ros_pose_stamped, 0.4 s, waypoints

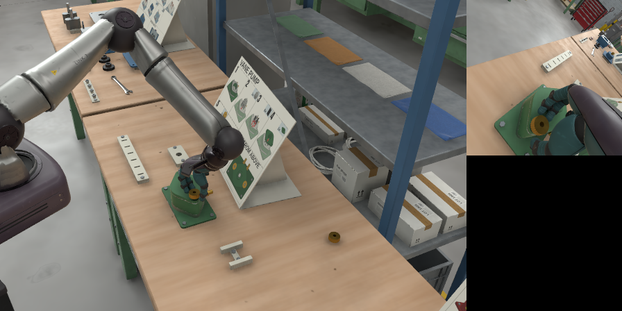R 456 -139 88, 1 0 -100, 9 100 0, 36, tips 15 20 124, 24 73 125, 5 69 124, -10 40 66, -22 39 60. Base. Camera -226 -866 927, 61 53 -59, 66 -75 1
pose: {position: {x: 0.4563, y: -0.1393, z: 0.0878}, orientation: {x: 0.045, y: 0.999, z: -0.002, w: 0.005}}
gripper: {position: 0.0357}
thumb: {thumb_x: 0.0148, thumb_y: 0.0202, thumb_z: 0.1241}
index: {index_x: 0.0238, index_y: 0.0729, index_z: 0.1253}
middle: {middle_x: 0.0053, middle_y: 0.0689, middle_z: 0.1239}
ring: {ring_x: -0.0100, ring_y: 0.0403, ring_z: 0.0658}
little: {little_x: -0.0216, little_y: 0.0388, little_z: 0.0598}
base: {forward: 0.0000, left: 0.0000, turn_left: 0.000}

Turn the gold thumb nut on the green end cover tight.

pose: {position: {x: 0.4549, y: -0.1384, z: 0.0857}, orientation: {x: -0.447, y: 0.894, z: -0.001, w: -0.003}}
gripper: {position: 0.0377}
thumb: {thumb_x: 0.0148, thumb_y: 0.0206, thumb_z: 0.1241}
index: {index_x: 0.0241, index_y: 0.0726, index_z: 0.1253}
middle: {middle_x: 0.0073, middle_y: 0.0739, middle_z: 0.1259}
ring: {ring_x: -0.0100, ring_y: 0.0404, ring_z: 0.0654}
little: {little_x: -0.0214, little_y: 0.0388, little_z: 0.0598}
base: {forward: 0.0003, left: 0.0005, turn_left: 0.000}
